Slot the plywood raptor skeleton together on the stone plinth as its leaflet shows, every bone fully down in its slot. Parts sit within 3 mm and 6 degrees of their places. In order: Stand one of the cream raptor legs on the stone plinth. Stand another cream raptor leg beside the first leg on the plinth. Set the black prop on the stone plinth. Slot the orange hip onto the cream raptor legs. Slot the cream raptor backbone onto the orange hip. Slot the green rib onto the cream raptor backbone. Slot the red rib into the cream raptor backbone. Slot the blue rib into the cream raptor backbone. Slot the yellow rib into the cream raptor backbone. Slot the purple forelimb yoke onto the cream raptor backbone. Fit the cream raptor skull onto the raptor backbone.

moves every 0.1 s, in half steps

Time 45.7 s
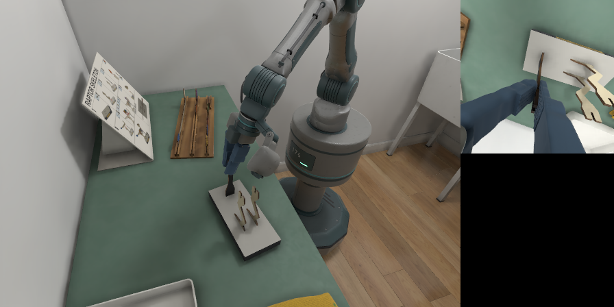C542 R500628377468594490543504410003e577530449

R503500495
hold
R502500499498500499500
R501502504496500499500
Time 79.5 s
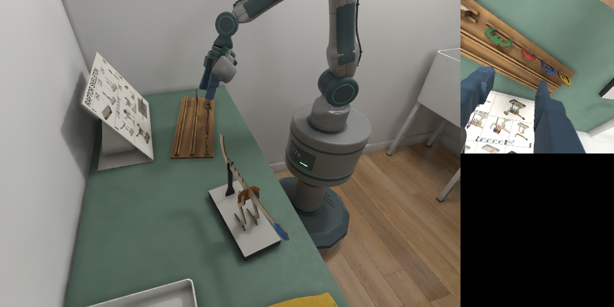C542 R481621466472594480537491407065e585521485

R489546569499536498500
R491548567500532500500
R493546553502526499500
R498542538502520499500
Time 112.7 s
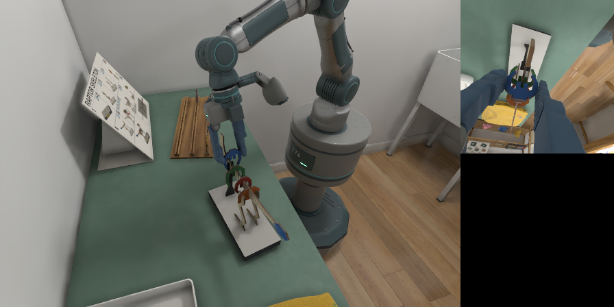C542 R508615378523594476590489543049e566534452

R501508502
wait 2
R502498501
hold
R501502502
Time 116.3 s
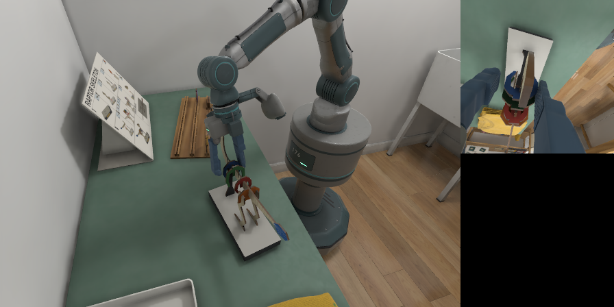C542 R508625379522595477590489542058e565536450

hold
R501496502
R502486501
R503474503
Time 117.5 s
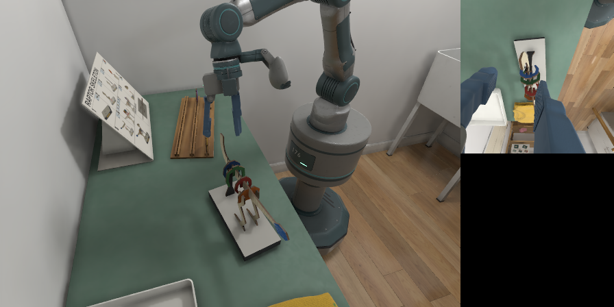C542 R504601386512595470599489505062e572529459

R477486545500538500500
R477494545501538502500
R477498545501536502500
R478502543501536502500
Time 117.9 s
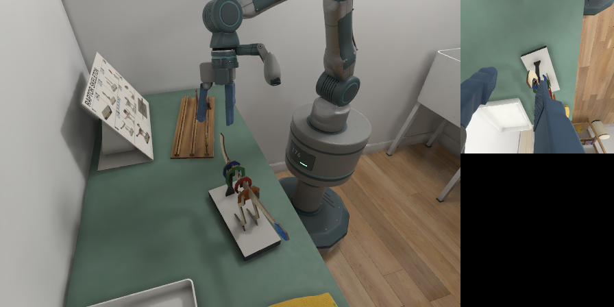C542 R498600395503595468597490477062e576526465

R478506543500538500500
R478508543500538500500
R478508543501538502500
R480510541501538502500
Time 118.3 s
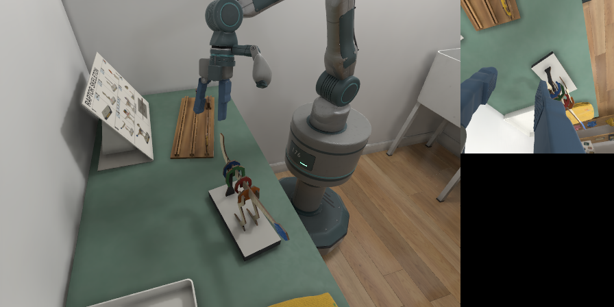C542 R493602404493595469587490451062e579524469

R480510541499538502500
R480512541499536502500
R480514541500536500500
R480516541500538500500
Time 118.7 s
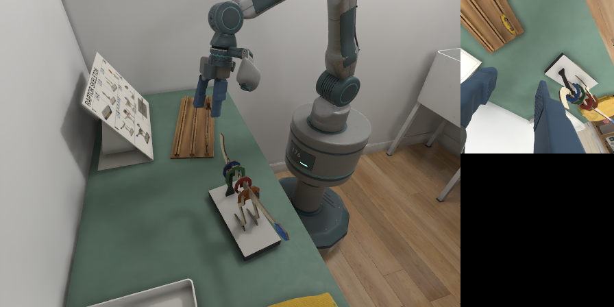C542 R489606412485594471570489429062e581523472

R482520540501538502500
R482520540501538502500
R482524540501538502500
R482528540501538502500
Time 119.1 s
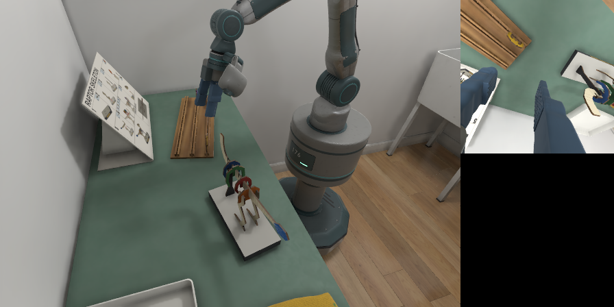C542 R485610420478594475550489414062e582523474

R483532538501538502500
R484538535500538500500
R487546530500536500500
R488554526501536502500
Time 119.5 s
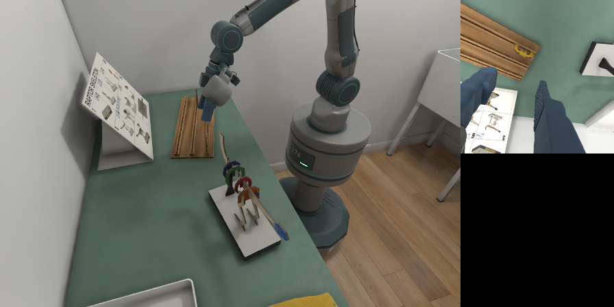C542 R481619427472594482525489404062e580523474

R494562518501534502500
R498568509501530502500
R501568504501518502500
R502560501
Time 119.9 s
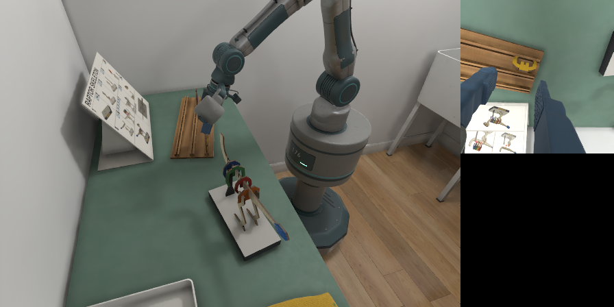C542 R480635429468594489504489401062e575525471

R502542501
R502524501500500500500
R502508501
hold
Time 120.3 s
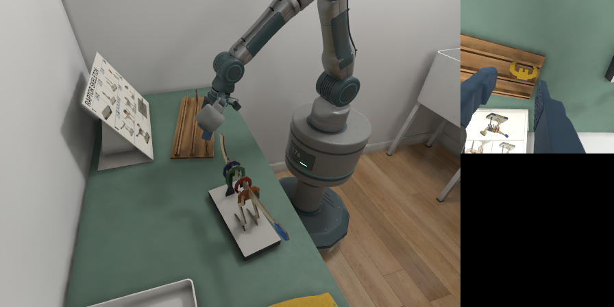C542 R480640430468594489504489401062e572527469

hold
R502498501
hold
R500504500
R500512500
R502526499
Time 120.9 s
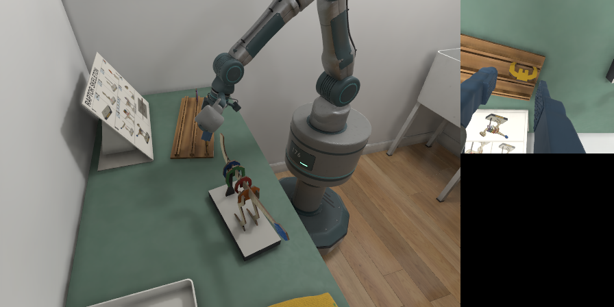C542 R479642430468594489504489401062e571527469

R504534501
R502536501
R501528502
R502520501
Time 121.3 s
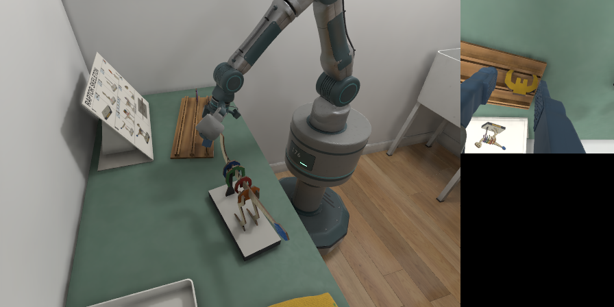C542 R479649430468594489504489401062e568529468

R502510501
R502502501
hold
R502498501500500500486
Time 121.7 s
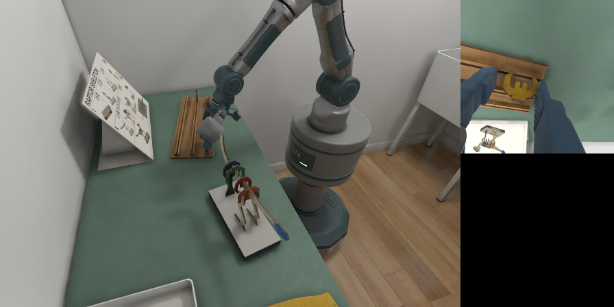C542 R480651430468594489504489401062e567529467

hold
hold
hold
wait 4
R501498498
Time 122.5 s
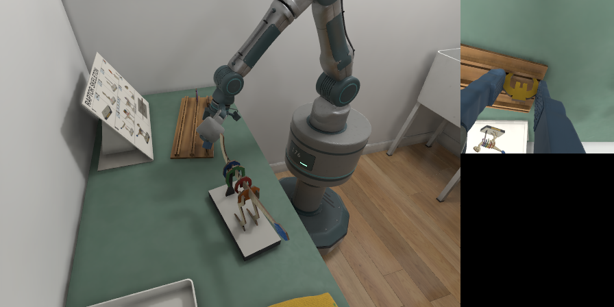C542 R480651430468594489504489401051e567529467

hold
hold
hold
R502488501
R502474499
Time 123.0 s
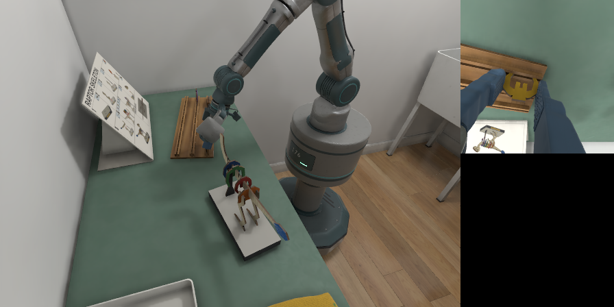C542 R480651430469594489504489401051e567529467

R502452499
R502434499
R502412501
R502398499500502500500
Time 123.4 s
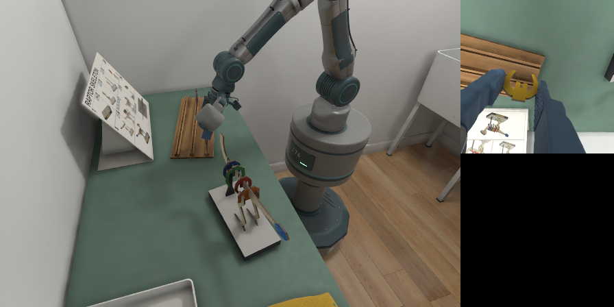C542 R480637430468594489504489401051e574526470

R509396494500510500500
R521402484500520500500
R541416467500526500500
R558432452500530500500
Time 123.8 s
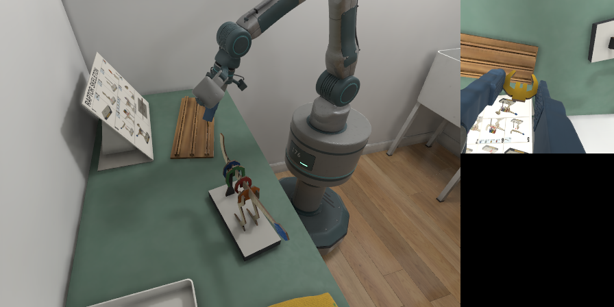C542 R484617426467594492491489401051e584522473

R571452440500534500500
R576464437499536498500
R573472433499536498500
R567476431500536500500
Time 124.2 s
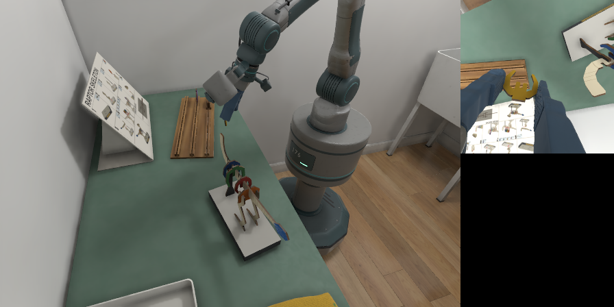C542 R499608413467594501466489407051e591521471

R555478426500536500500
R541476419499536498500
R521474414499536498500
R503476410498536499500
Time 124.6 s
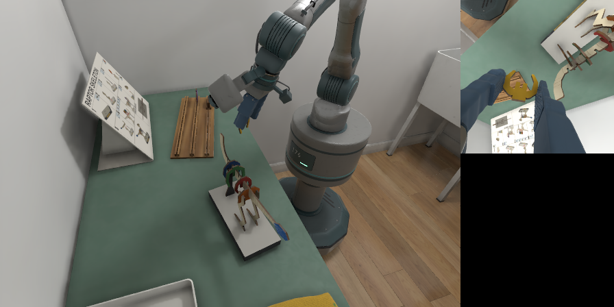C542 R508603396468594510442489419051e588524460

R488478408498536501500
R479480406500536500500
R476490407500534500500
R477506411498532501500
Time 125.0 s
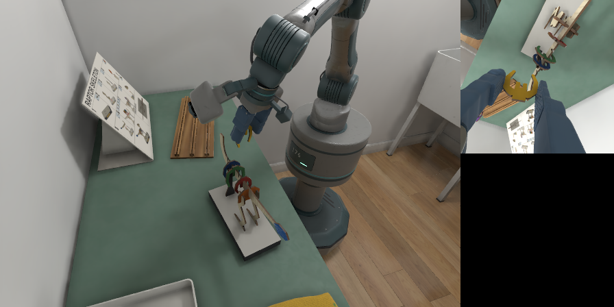C542 R505600378472594518424490435051e577535441

R482532430498528501500
R485554452498522501500
R491560475498518501500
R496554491498514501500
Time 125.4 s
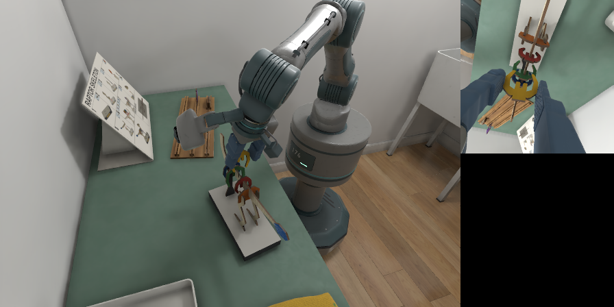C542 R501610364476595523412489453051e570546428

R498540499500508500500
R499526502500504500500
R501510502
hold
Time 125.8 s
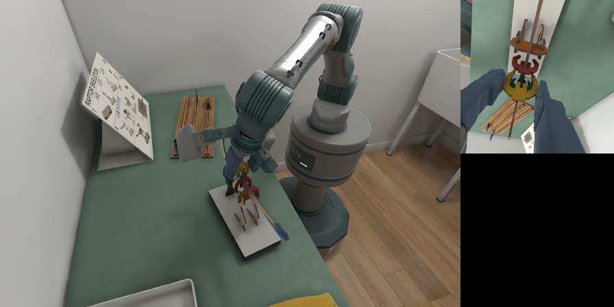C542 R501616363477594524410489457051e569548426

hold
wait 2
R500496506
hold
hold
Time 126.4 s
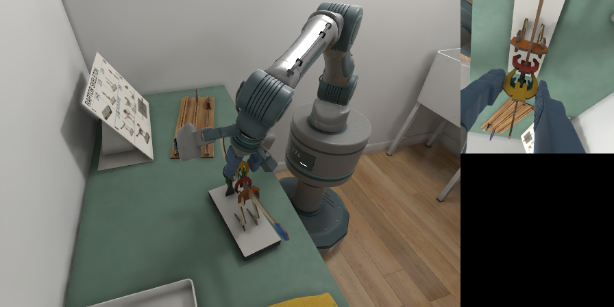C542 R501616363477595523411489457051e569548427

hold
R501498502
R501502502
R501508504
R501510504500502500500
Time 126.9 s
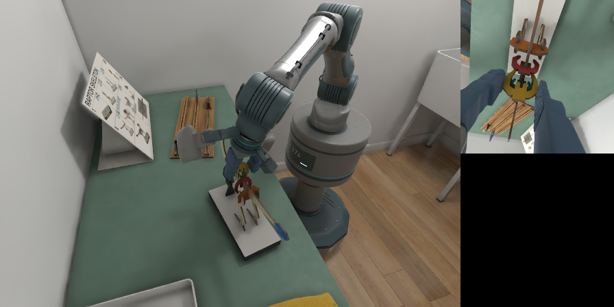C542 R501617363477595523411489457051e569548427

R501508504
R501508502
R501508502
R501508502
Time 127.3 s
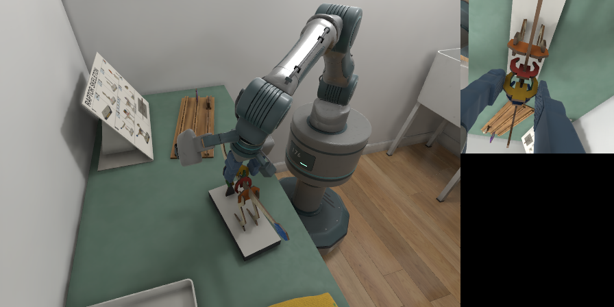C542 R501620363477594524410489457051e569549426

R501508504
R501508504
R501508504
R501508502
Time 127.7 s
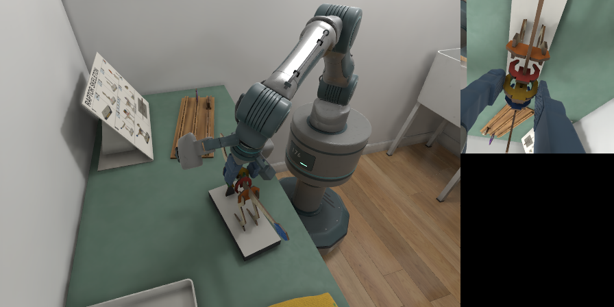C542 R501622363477594524410489457051e569549426

R501508502
R501510504
R501510504
R501508504
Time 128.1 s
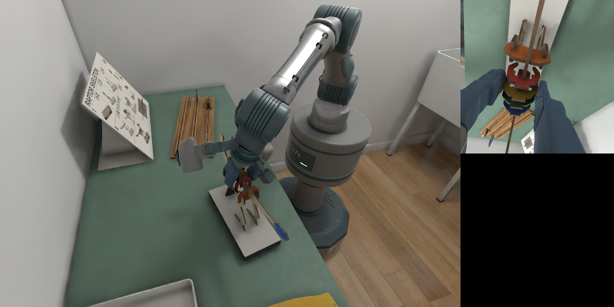C542 R501624363477594524410489457051e568549426

hold
R501500502
hold
hold
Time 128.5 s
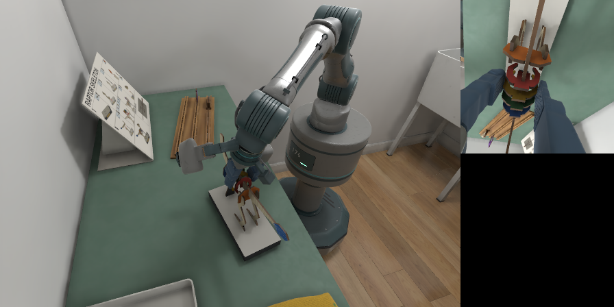C542 R501625363477594524410489457051e568549426

R501498504501500502509
hold
hold
hold
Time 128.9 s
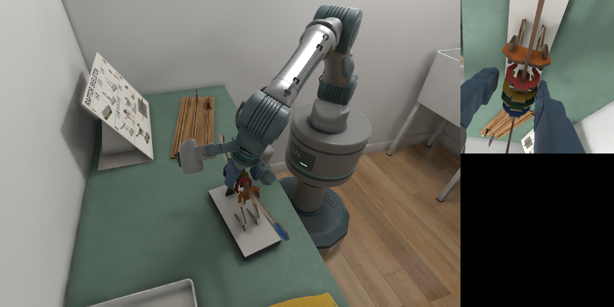C542 R501625363477594524410489457060e569549426

hold
hold
R499488502
R499474502
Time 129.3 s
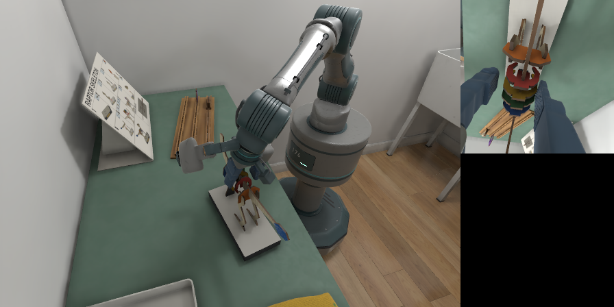C542 R501624363477594524410489457060e569549426

R499452502
R500434506500498500510
R492428517500494500500
R482434534500490500500
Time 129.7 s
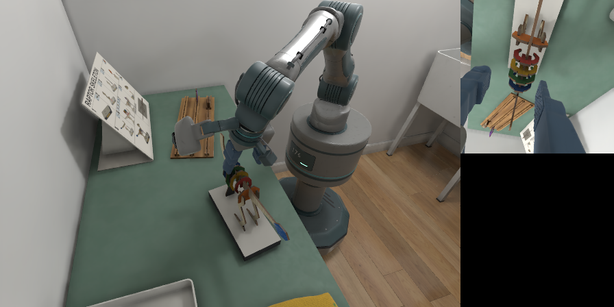C542 R499611365476594523412489455070e569547428

R468454560500488500500
R455472582502486499500
R448490594500482500500
R447502597500480500500
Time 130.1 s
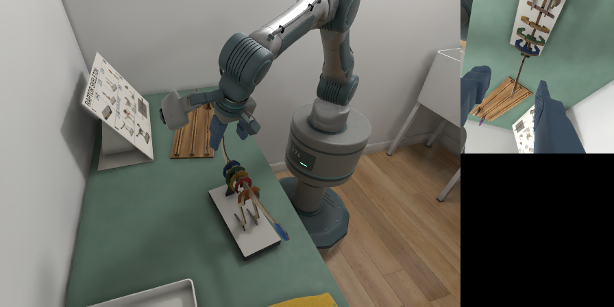C542 R490607382474594521418489444070e569540438

R447510597501480502500
R446516595501480502500
R446518595502478499500
R449518596502476499500
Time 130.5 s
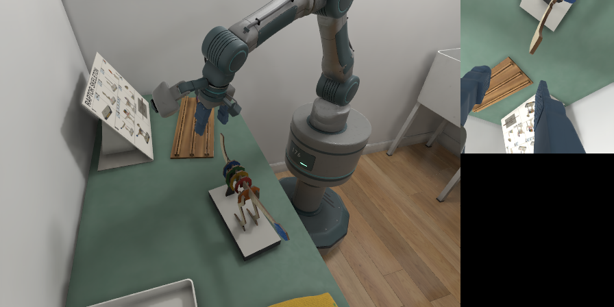C542 R478611402471594517428490432070e569534450

R451518598500476500500
R456518600500476500500
R460518601501476502500
R465520602501476502500
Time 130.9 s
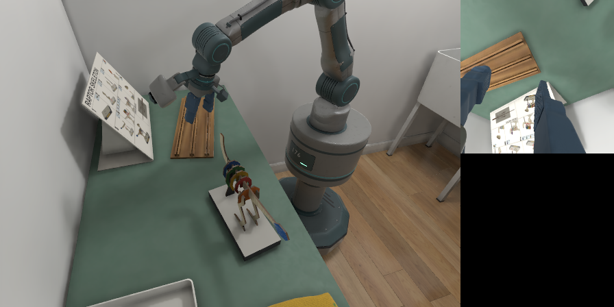C542 R468615423468594511442489419070e568530461

R471518603502474499500
R474518604502474499500
R480518605502476501500
R484520605502476501500
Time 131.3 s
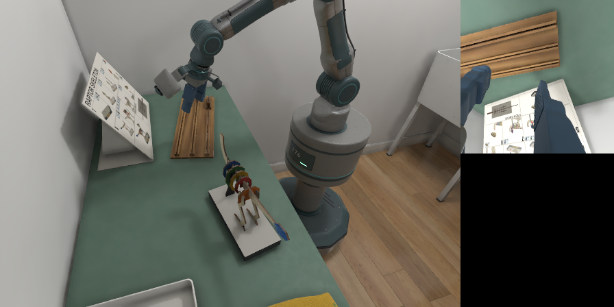C542 R463620445466594506458490410070e569528471

R488518604500476500500
R493520607500476500500
R499518608502476499500
R503518607502476499500
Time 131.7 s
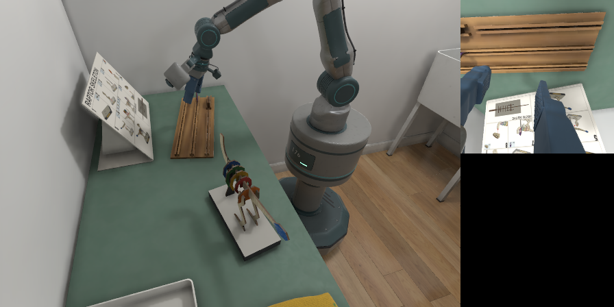C542 R461625468466594499475490404070e570526480

R505518606502478499500
R505520606502480501500
R507520606502480501500
R507520606502480499500
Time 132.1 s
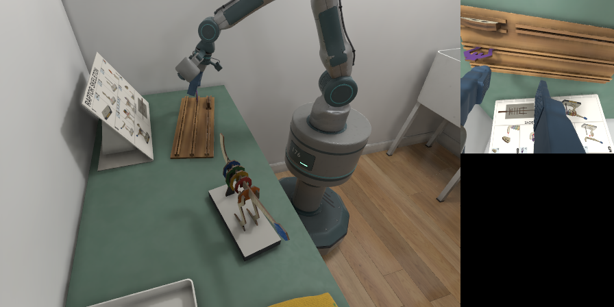C542 R462629488465594495489491401070e569526488

R509522603502482499500
R506522595502486499500
R506522579502488499500
R506522561502492499500
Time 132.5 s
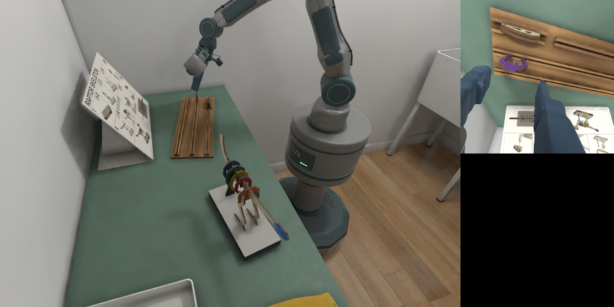C542 R463635510467594491502491400070e566528496

R505518536502494501500
R505512517
R503506505
hold
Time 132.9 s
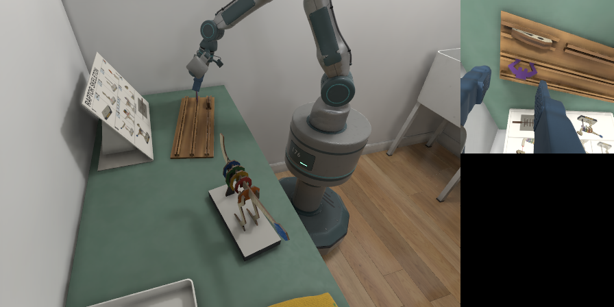C542 R463638514467594491504492400070e564529498

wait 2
R502496499
hold
R503496497
hold
